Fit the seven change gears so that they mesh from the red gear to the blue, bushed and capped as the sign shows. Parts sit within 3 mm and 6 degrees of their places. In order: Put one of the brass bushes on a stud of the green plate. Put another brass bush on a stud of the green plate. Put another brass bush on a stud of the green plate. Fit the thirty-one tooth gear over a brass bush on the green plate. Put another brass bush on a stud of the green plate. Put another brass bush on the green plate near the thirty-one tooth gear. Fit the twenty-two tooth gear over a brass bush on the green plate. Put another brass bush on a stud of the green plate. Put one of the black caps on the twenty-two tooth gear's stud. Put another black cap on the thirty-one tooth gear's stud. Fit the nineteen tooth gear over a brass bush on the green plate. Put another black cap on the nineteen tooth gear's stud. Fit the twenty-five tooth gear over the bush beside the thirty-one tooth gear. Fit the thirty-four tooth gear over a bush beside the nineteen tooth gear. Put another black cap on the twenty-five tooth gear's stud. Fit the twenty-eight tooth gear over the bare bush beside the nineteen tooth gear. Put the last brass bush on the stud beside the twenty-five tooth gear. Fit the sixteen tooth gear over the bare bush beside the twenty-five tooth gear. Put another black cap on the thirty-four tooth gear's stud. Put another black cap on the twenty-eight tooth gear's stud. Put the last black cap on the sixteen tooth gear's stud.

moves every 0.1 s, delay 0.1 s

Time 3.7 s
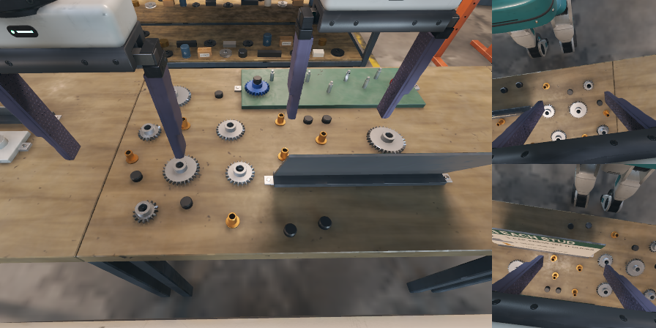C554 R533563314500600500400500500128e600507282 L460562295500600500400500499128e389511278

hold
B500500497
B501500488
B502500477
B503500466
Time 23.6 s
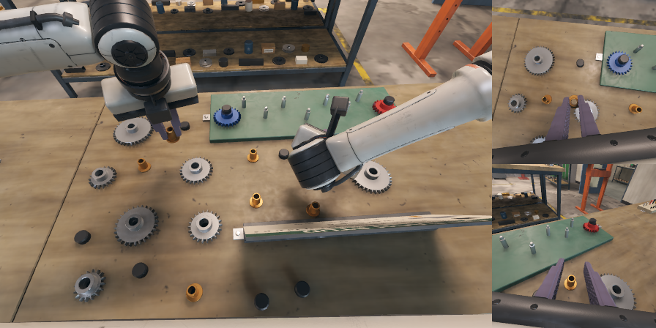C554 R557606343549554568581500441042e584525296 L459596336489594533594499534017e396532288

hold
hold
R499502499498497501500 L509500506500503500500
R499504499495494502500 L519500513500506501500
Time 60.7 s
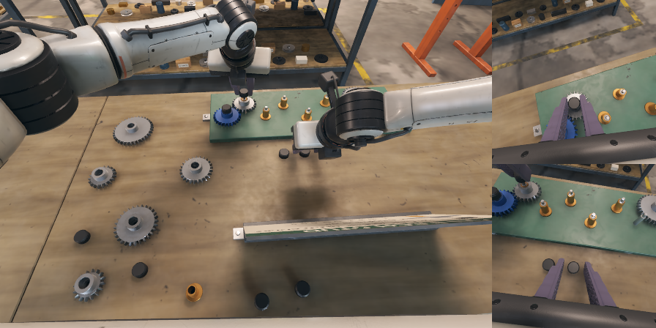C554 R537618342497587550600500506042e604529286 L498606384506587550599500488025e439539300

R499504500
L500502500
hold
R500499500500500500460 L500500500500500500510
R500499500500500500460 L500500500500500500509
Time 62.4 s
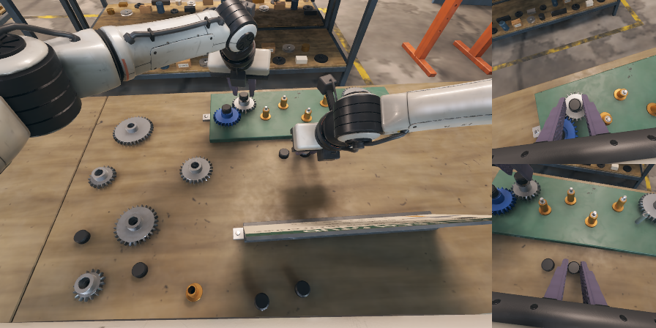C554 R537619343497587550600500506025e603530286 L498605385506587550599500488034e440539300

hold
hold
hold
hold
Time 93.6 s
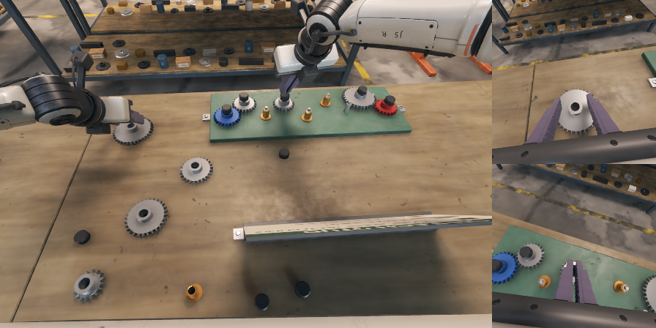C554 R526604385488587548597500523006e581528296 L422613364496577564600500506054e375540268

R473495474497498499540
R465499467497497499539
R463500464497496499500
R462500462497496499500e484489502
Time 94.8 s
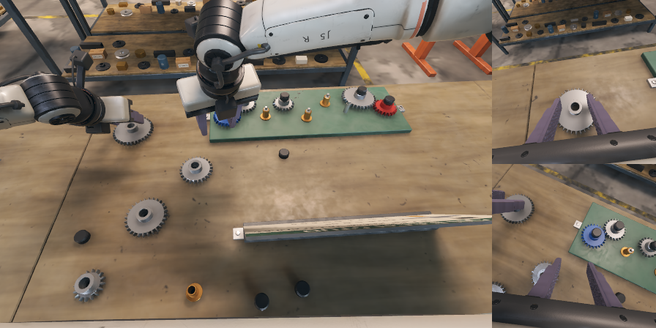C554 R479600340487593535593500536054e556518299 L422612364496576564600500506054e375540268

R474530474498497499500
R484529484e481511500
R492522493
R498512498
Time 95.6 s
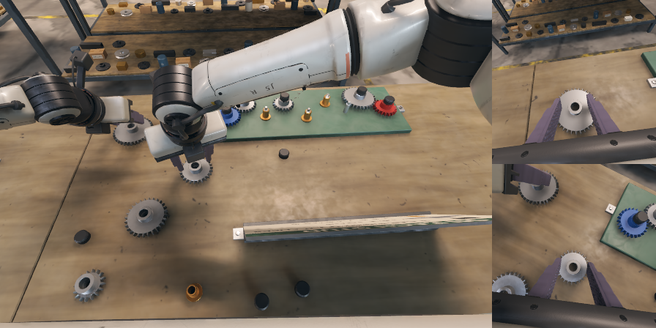C554 R468614330487594532592499539054e547524299 L422613364496576564600500506054e375540268

R500510500
R500510499
R500507499
R500504500
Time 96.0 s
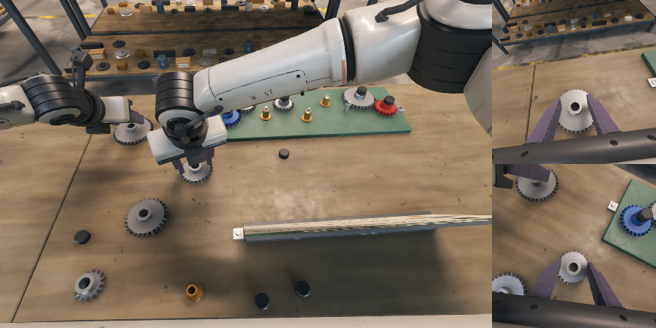C554 R469617330487594531592500539054e547526299 L422613364496576564600500506054e375540268

hold
hold
R500500500500500501460
R500500500500500501460
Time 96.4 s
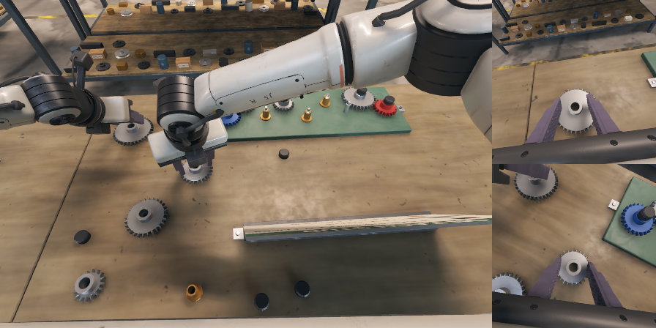C554 R469618330487594531592500539054e547527299 L422613364496576564600500506054e375540268

R500500500500500500460
hold
R500500500500500500460
R500500500500500500469
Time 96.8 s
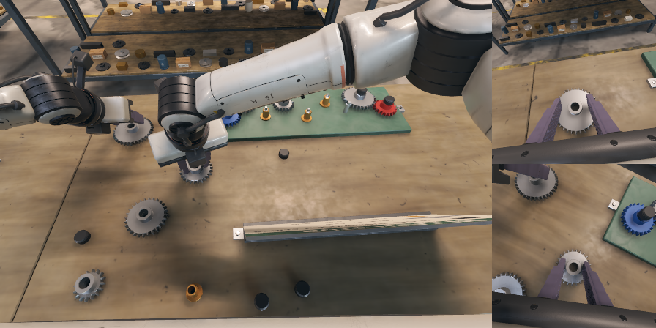C554 R469618330486594531592500539031e547527299 L422613364496576564600500506054e375540268

R500498500
R501487501
R504474503
R512463508500501500500
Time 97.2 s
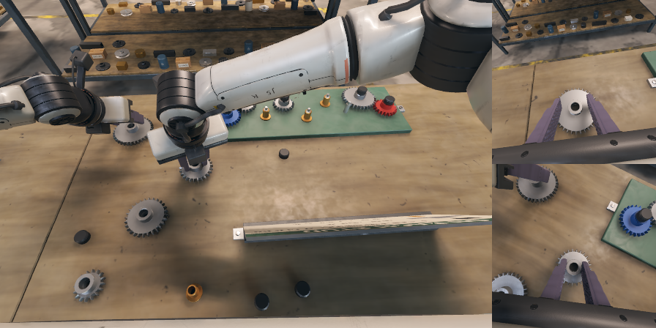C554 R469614330486594531592500539031e548526299 L422613364496576564600500506054e375540268

R519458512500502500500
R528462518500503500500
R534471522500504500500
R539483525500505500500
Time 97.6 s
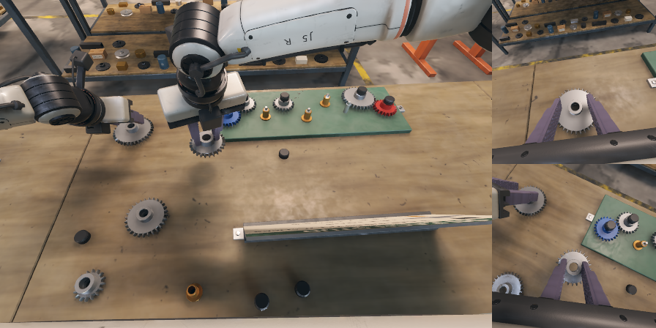C554 R479598336487594531593500536031e557517298 L422613364496576564600500506054e375540268

R542493527500505500500
R543499528500505500500
R543500528500505499500
R542499527501505499500e524500495
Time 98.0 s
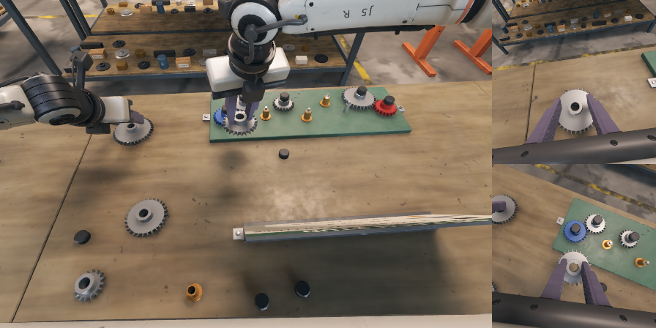C554 R500595350490594532596501528031e574517297 L422613364496576564600500506054e375540268

R542499527501505500500e522500495
R543499528500505500500
R543499528500505500500
R542499527501505500500
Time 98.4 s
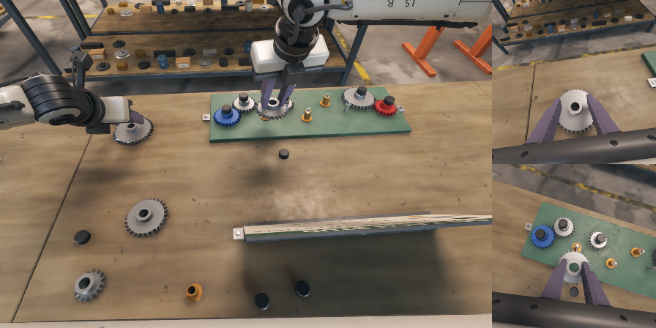C554 R520595362493594533598501520031e583518294 L422613364496576564600500506054e375540268

R542499527501505500500
R543498527500504499500
R543498528500505499500
R542499528501505500500
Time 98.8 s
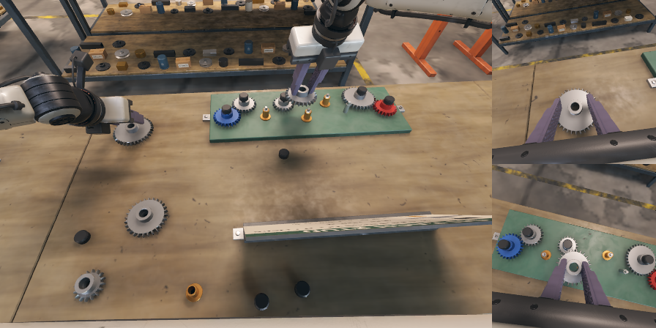C554 R539595374495594533599500513031e588522293 L422613364496576564600500506054e375540268

R542500527501505500500
R538504524501504500500
R531510520501503500500
R519514513501502499500
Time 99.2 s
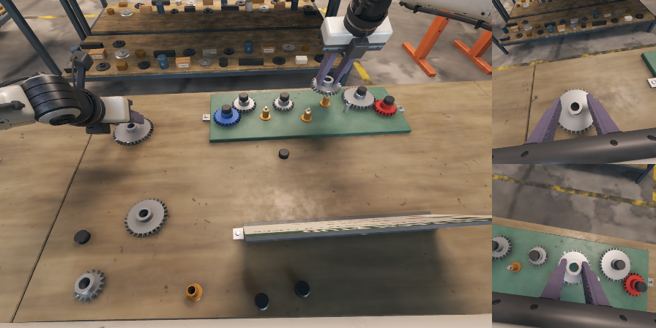C554 R554597384497594534600501508031e589525293 L422613364496576564600500506054e375540268

R507514505500501499500
R501509501
hold
hold
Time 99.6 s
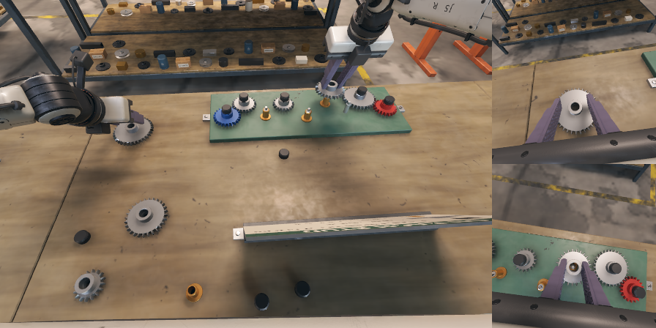C554 R558602386498594534600500506031e588529294 L422613364496576564600500506054e375540268

hold
hold
R499504499501501501500 L500502500
R499510499 L500505499
R500513499500501500500 L500506499
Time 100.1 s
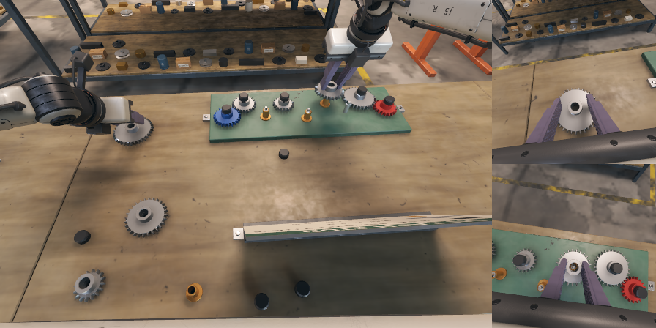C554 R558604386498594535600501506031e588529294 L422613364496576564600500506054e375540268

R500512500 L500505500500501500500
R499511500 L500504500
R500511499 L500504500
R500510499 L500503500
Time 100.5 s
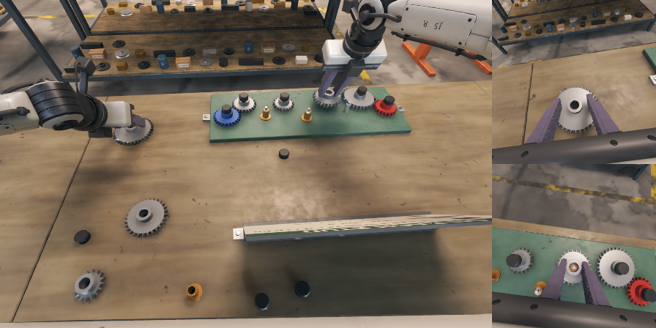C554 R558611386498594534600500505031e588533295 L422616364497576564600500505054e375542268

R500508500 L500503500
hold
hold
R500500500500500500510 L500500499500500500460
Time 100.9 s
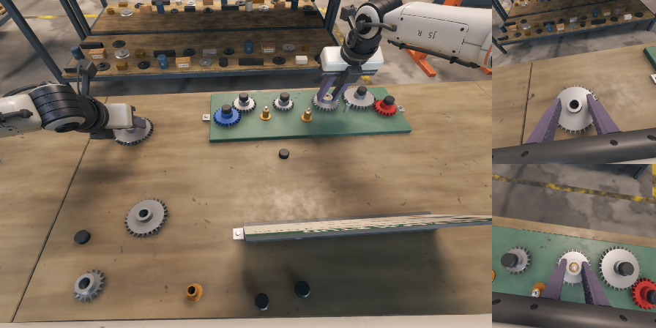C554 R558613386498594534600500505031e587534295 L422617364497577564600500505054e375542268

R500500500500500500509 L500500499500500500460
L499500500500500500460
hold
L500500500500500500460
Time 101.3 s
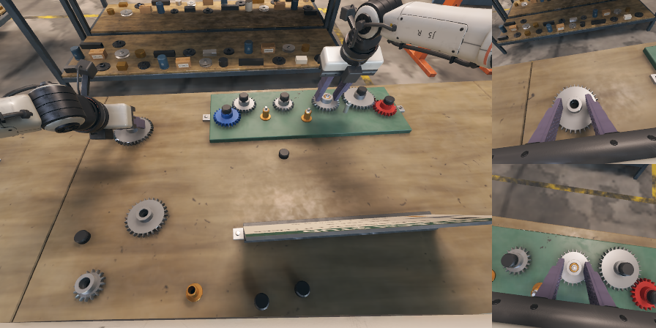C554 R558613386498594534600501505041e587534295 L422617364497577564600500505032e375542268

L500500500500500500469
R500498499 L500498500
R500488499 L502487500
R501475497500500500508 L505473500
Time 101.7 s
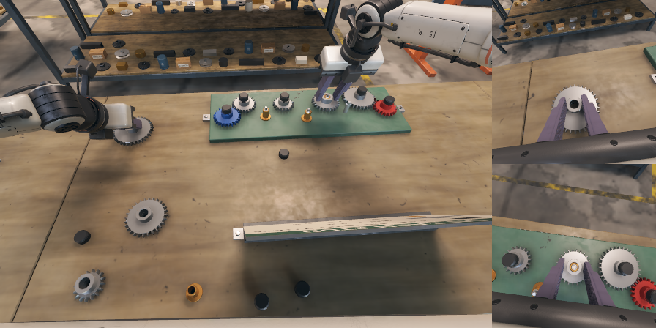C554 R558612386498594534600500505040e588534295 L422617363497577564600500505032e375542268

R501466487500501500500e514474491 L515459502501502500500
R501463475500502500500e523472486 L525454502501504500500
R502468464500503500500e530474480 L535459503501505500500
R502476456499503500500 L543470503501507500500
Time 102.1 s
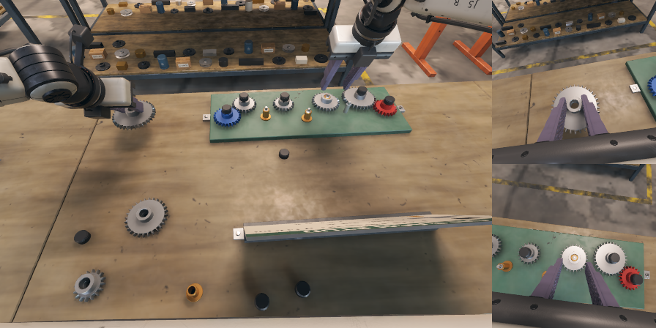C554 R558596376499594535600500502048e598522289 L432598364500577564600500500032e378535271

R502479453499503500500 L549483504501508500500
R502479453499504500500 L551492504501508500500
R502479453499504500500 L553497503501508500500
R502479453499503500500 L553498503500508499500e527498523
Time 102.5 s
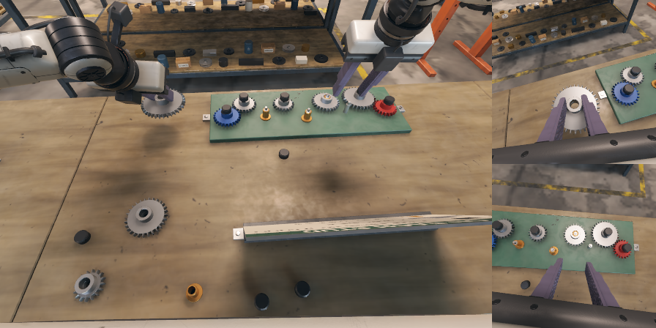C554 R559586355501594535600500497048e610515277 L454594366507577564599500488032e388534281

R502479453499503500500 L553498503500508499500e529497522
R502479453499504500500e517491476 L552497503501508500500e531499522
R502479453499504500500e516492477 L552498503501508500500e532500520
R502478453499504500500e515493477 L552497504501508499500
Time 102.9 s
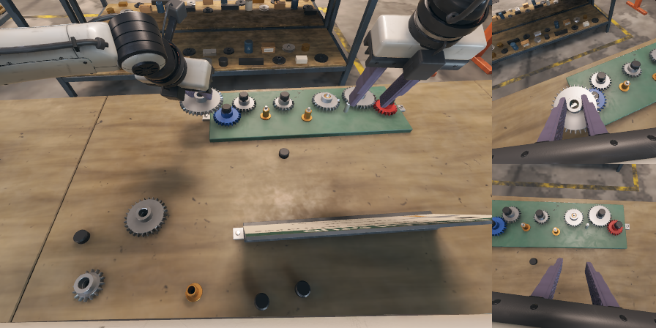C554 R559577335503593536600500491048e618511266 L478594367515577562597500476032e402533291

R502479453499504500500e513494478 L553499503501508500500
R502479454499504500500e511495479 L553498503501508500500
R502478454498504500500e510496480 L552497503500508499500
R502479455498503500500e508496481 L551498503500508500500
